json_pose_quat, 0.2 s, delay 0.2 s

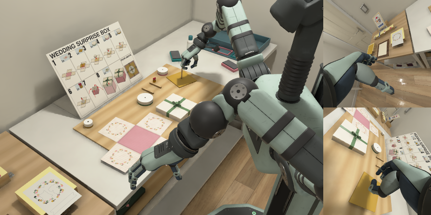R 259 -556 101, 0 -1 -100, 94 34 0, 8, tips 14 25 90, 15 54 92, 5 36 63, -9 33 55. L 448 268 325, 0 0 -100, -100 0 0, 81, tips 13 10 103, 18 -89 104, 3 -89 105, -11 -90 102. Base. Camera 468 718 880, -5 -78 -62, -100 6 1
{"right": {"position": [0.259, -0.556, 0.101], "rotation": [0.003, 0.573, 0.820, -0.002], "gripper": 0.008, "thumb": [0.014, 0.025, 0.090], "index": [0.015, 0.054, 0.092], "middle": [0.005, 0.036, 0.063], "ring": [-0.009, 0.033, 0.055]}, "left": {"position": [0.448, 0.268, 0.325], "rotation": [0.001, 0.707, -0.707, 0.000], "gripper": 0.081, "thumb": [0.013, 0.010, 0.103], "index": [0.018, -0.089, 0.104], "middle": [0.003, -0.089, 0.105], "ring": [-0.011, -0.090, 0.102]}, "base": [0.000, 0.000, 0.000]}

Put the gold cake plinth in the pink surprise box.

{"right": {"position": [0.284, -0.604, 0.100], "rotation": [0.003, 0.573, 0.820, -0.001], "index": [0.015, 0.054, 0.091]}, "left": {"position": [0.449, 0.266, 0.325]}}
